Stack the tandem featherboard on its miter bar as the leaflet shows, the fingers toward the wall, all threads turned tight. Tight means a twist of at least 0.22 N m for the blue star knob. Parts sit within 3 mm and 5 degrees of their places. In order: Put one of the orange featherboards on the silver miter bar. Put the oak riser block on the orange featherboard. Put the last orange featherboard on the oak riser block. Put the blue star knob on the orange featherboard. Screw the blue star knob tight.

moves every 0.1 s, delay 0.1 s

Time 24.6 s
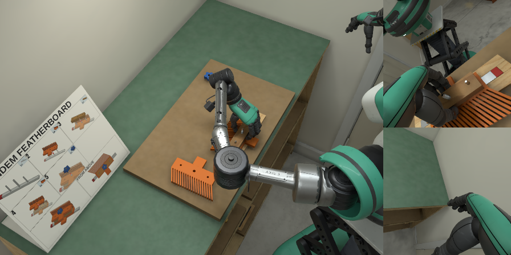C552 R650757544500600500464500593096t515488623i521606624m504606625r487607622l472604602e736744510 L547799473501600499417501555034t516479624i521429625m504430625r488431622l473433609e530753408

L482476486500488500500t500505500i500494500m500494500r500492500l500493500
L469479475500476500500t499510500i500489500m500489500r500488500l501486500
L462487470500467500500t499514500i500485500m500485500r500486500l500480499
L463495470500463500500t500517500i500483500m500483500r500483500l500480497
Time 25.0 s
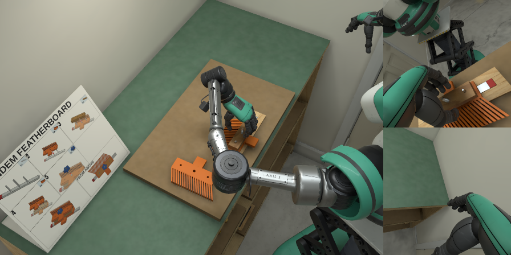C552 R650757544500600500464500593096t515488623i521606624m504606625r487607622l472604602e736745511 L540791468501600499408501540046t515484624i521423625m504423625r488423622l473425610e528749400

L466499473500462500500t500518500i500483500m500482500r500484500l499483496
L468499476500462501500t500518499i500484499m500483500r500485500l500486494
L469500477500461501500i500489499m500487500r500486500l500490495
L470500476500461500500t500506499i500494499
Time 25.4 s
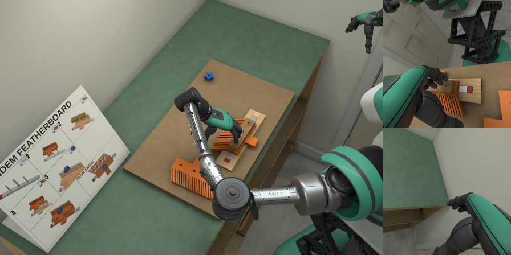C552 R650756544500600500464500593096t515488623i521606624m504606625r487607622l472604602e736745510 L526789456501600500401501487091t515506624i521400625m504401626r487402622l472401605e529750381

L470500476501462500500
L469500476501462500500
L468502475500461501500
L468505475500462501500
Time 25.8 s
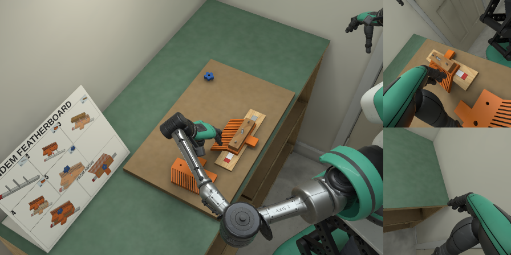C552 R650756544500600500464500593096t515488623i521606624m504606625r487607622l472604602e736745510 L513790447501600500424501436096t515512623i521394624m504394626r487393622l472396602e534750363

L470514477500465500500
L474522480500469500500
L483525487500477501500
L493522494500486501500
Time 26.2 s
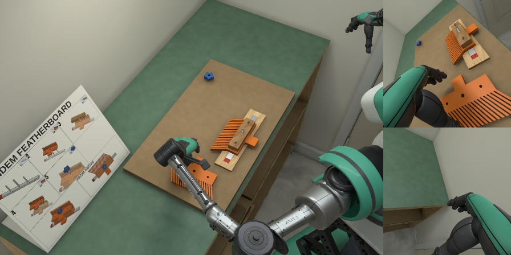C552 R650756544500600500464500593096t515488623i521606624m504606625r487607622l472604602e736745510 L500795437501600500466500406096t515512623i521394624m504394626r487393622l472396602e540750351

L498513498500494500500e503503494
L500504500
hold
L501501500500500501500
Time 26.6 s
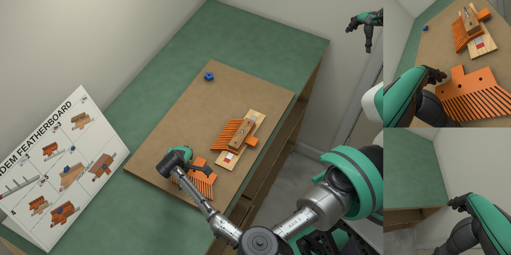C552 R650756544500600500464500593096t515488623i521606624m504606625r487607622l472604602e736744510 L498801436501600500478500402096t515512623i521394624m504394626r487393622l472396602e542750348

hold
hold
L500505501
L500510501
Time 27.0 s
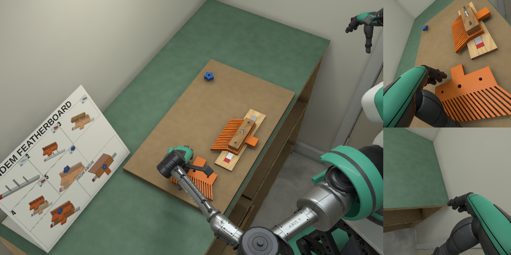C552 R650757544500600500464500593096t515488623i521606624m504606625r487607622l472604602e736744510 L498801436500600500478500402096t515512623i521394624m504394626r487393622l472396602e542750348

L500512501
L500509500499500500500
L500505500
Lr500501500
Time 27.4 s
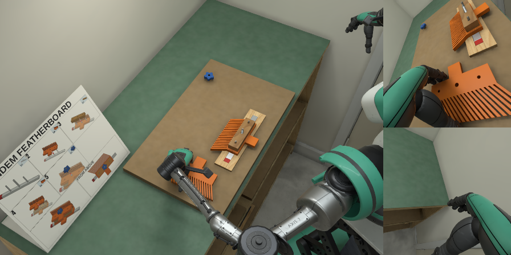C552 R650756544500600500464500593096t515488623i521606624m504606625r487607622l472604602e736744510 L498805436500600500478499402096t515512623i521394624m504394626r487392622l472396602e542750349

hold
hold
Lt500498501r500501500
Lt500491501i500505501m500505500r500505500l500503502
hold
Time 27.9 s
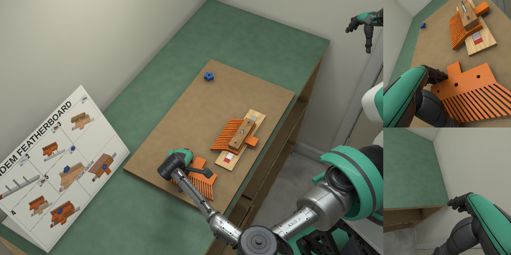C552 R650756544500600500464500593096t515488623i521606624m504606625r487607622l472604602e736744510 L498805436500600500478500402096t515511623i521395624m504394625r488393622l472396602e542750349

Lt500494501i500505501r500505500
Lt500500501i500505500m500505500r500499500l500503502
Li500505500m500506500l500503502
Li500504500l500503502
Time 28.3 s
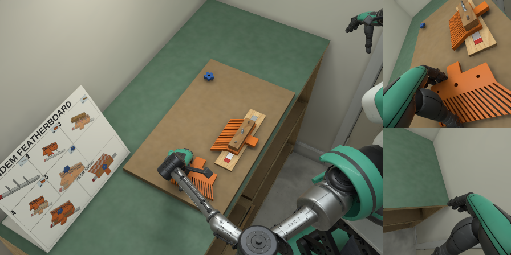C552 R650756544500600500464500593096t515488623i521606624m504606625r487607622l472604602e736744510 L498805436500600499478499402094t515509624i521402626m504398625r487395621l472400604e542750349

Li500499500m500506500l500503502
Li500498500m500506500l500504502
Li500501500m500501501r500501500l500504502
Lt500486503i500508501m500504501r500503501
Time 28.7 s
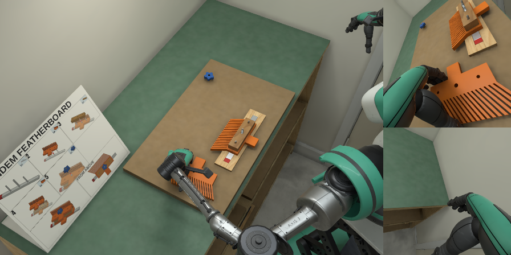C552 R650756544500600500464500593096t515488623i521606624m504606625r487607622l472604602e736744510 L498806436500600499478499402094t515509624i521402625m504400624r487394621l472405607e542750349

Lt501472504i500515501m500507501r500504501
Lt501464503i499518501m500511501r500505501
L500494500t501467502
L500482500i499518501m500512500
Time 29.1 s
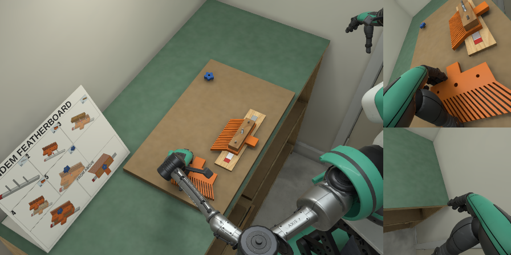C552 R650756544500600500464500593096t515488623i521606624m504606625r487607622l472604602e736744510 L498805436500600499478499402088t515505625i521404625m504400625r487396622l472406608e542750349

L503467503501504500500i500519501r501505501
L508456507500510500500
L516457516500518500500
L525467525500526500500
